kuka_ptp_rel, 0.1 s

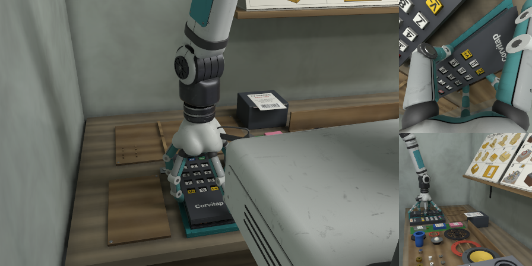R joints -22 40 119 0 21 -66, 465 161 855, -1 0 -100, 5 100 -1, 92, tips 0 -49 148, 113 -37 129, 32 46 147, -32 46 147, -112 -36 130. Torso joints 762. Base. Camera -133 320 1289, 86 -23 -46, -25 -97 0

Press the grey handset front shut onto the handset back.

PTP_REL {A1 -0.18, A2 0.15, A3 0.29, A4 -0.97, A5 -0.76, A6 0.59}
GRIP(76.7)
